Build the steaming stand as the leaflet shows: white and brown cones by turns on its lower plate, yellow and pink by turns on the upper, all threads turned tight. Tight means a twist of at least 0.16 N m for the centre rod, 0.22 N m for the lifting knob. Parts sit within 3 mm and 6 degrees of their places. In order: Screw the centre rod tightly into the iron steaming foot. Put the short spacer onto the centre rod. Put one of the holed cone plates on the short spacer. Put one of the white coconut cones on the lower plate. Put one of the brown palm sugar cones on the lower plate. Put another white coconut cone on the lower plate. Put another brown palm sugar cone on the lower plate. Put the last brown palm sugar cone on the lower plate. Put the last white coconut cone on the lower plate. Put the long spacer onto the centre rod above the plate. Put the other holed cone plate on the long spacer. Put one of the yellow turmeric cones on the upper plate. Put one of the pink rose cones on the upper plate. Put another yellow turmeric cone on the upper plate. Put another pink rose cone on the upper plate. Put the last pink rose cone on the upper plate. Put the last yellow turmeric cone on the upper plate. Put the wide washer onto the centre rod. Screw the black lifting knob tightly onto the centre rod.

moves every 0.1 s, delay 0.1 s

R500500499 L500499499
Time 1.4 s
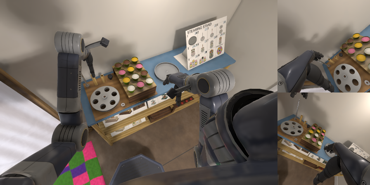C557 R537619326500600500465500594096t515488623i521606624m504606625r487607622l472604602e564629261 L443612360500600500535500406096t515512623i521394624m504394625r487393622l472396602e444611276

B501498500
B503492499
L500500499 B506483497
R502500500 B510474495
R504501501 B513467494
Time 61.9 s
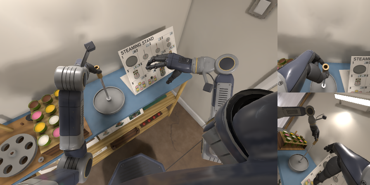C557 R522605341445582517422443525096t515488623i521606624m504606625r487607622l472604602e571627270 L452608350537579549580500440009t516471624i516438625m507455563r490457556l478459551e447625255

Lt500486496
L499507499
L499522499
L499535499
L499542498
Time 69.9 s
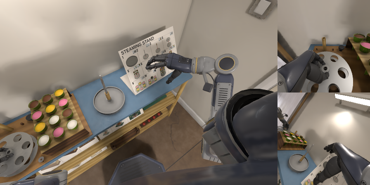C557 R522605341445582517422443525096t515488623i521606624m504606625r487607622l472604602e572626271 L348660271527586543585500447013t515473624i515434625m507456571r490460564l479461557e431628240

L515451510500504500500t502491498i501509498m500500497r500500497l500500498
L522455516501506500500t502489497i501510497m500500497r500500497l500500498
L529463522501508499500t502488497i501512497m500500497r500500497l500499498
L534471526500510499500t502487497i502513497m500500497l500499498
L538478529500511500500t502485496i502514496m500500497r500499498l500499498
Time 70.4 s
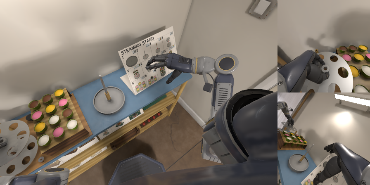C557 R522605341445582517422443525096t515488623i521606624m504606625r487607622l472604602e572627271 L359637280532586541579500438013t515473624i515434625m507456566r490460559l479460553e431628242

L540482530500511500500m500500497r500499498l500499498
L541484530500511499500m500499498
L540484530501511499500r500499499
L540484530501512499500
L540485531501512500500
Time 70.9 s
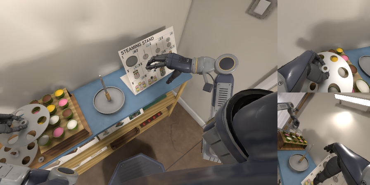C557 R522605341445582517422443525096t515488623i521606624m504606625r487607622l472604602e571627271 L381628296539586533564500423013t515473624i515434625m507455563r490459557l478458551e436629242

L540485531500511500500r499499499
L540485530500511500500
L540484530501511500500
L540484530501511499500
L540484530500511499500
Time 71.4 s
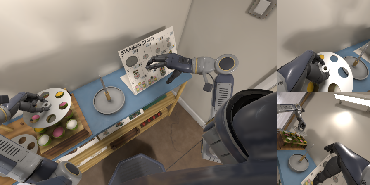C557 R522605341445582517422443525096t515488623i521606624m504606625r487607622l472604602e571627270 L403620313545586524546500411013t515473624i515434625m507455563r490458556l478458551e438628245

L539485531500511500500
L540485531500511500500e503492521
L540484530501511500500e504491523
L540484530501511500500
L540484530500510500500
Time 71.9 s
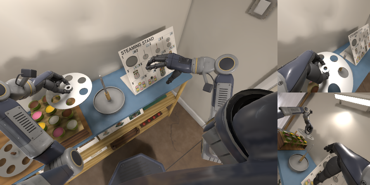C557 R522605341445582517422443525096t515488623i521606624m504606625r487607622l472604602e571626270 L425612330549586514526500404013t515473624i515434625m507455563r490458556l478458551e438624255

L540484530500510500500
L540485530501511500500
L539490529501511499500
L536497527500509499500
L524511518500506500500
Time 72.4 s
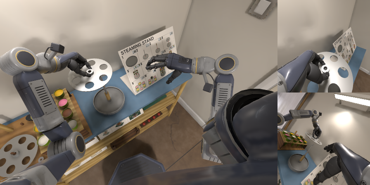C557 R522605341445582517422443525096t515488623i521606624m504606625r487607622l472604602e571627270 L447605347551586503506499400013t515473624i515434625m507455563r490458556l478458551e440617268

L511522508501503500500
L503518501
L500507499
L499501499
hold
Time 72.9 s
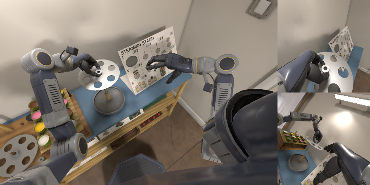C557 R522605341445582517422443525096t515488623i521606624m504606625r487607622l472604602e571627270 L453612351552586501502500400013t515473624i515434625m507455563r490458556l478458551e442618268

hold
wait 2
L500499498
L500502498500499500500
L499508498500496500500
L499513498500496500500
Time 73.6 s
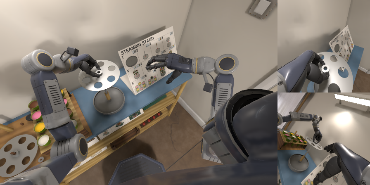C557 R522605341445582517422443525096t515488623i521606624m504606625r487607622l472604602e571627270 L452613351551586502504500400013t515473624i515434625m507455563r490458556l478458551e442618267

L499515498
L499522498500499500500
L500533499
L500541499
L500544499
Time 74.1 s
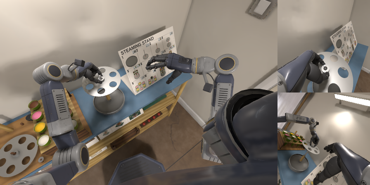C557 R522605341445582517422443525096t515488623i521606624m504606625r487607622l472604602e571627270 L452627351551586503507500400013t515473624i515434625m507455563r490458556l478458551e444623260

L500545498
L500545498
L500539499
L500529499
L500516499
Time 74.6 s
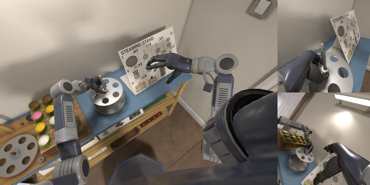C557 R522605341445582517422443525096t515488623i521606624m504606625r487607622l472604602e571627270 L452650351551586503507499400013t515473624i515434625m507455563r490458556l478458551e445627251

L500506498
Lt502490498i502510497r500499500
Lt501494499i501507498
Lm500500501r500500501
L500499499t500497499i500504499
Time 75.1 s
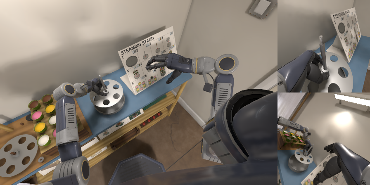C557 R522605341445582517422443525096t515488623i521606624m504606625r487607622l472604602e571627270 L452653351551586503507500400014t515473624i515433625m507455563r490457556l478458551e445627250

L500500499t500499500i500501500m500500499r500500499
L500501499t500501500i500499500m500500499r500500499
Lt500502500i500498500
L495492498t500503500i500496500
L486478497t500508500i500492500m500501503r500501502l500501501
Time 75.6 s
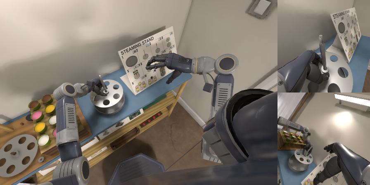C557 R522605341445582517422443525096t515488623i521606624m504606625r487607622l472604602e571627270 L452653351551586503507500400017t515475624i515431625m507455563r490458556l478458551e445627250

L476472492500501503500t500515500i500485500m500501506r500503503l501503503
L469479482500502507500t500516500i500485500r500501506l501502505
L464487473501503509500m499500506r500501504l500501503
L463492469501504510500m499500506l500500502
L463495468500505511500r500500502l500500502
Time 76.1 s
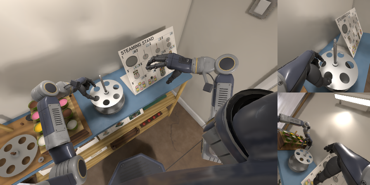C557 R522605341445582517422443525096t515488623i521606624m504606625r487607622l472604602e571627270 L437643342542591503504501400043t515493624i515413626m506456570r490460562l478461556e443627250

L463496468500505511500r500500502l501500502
L463496468500504511500m500500501r500500502
L464496468500504512500r500500502l501500502
L464496468500504512500r500500502
L463497468500504511500
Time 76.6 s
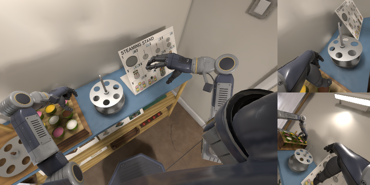C557 R522605341445582517422443525096t515488623i521606624m504606625r487607622l472604602e571627270 L416641325521598501495502400044t515494624i515413625m506456574r490460565l479461558e440629244

L463497468500504511500r500500501l500500501
L464496468500504511500
L469503473500504509500
L478517481499503507500
L488520489
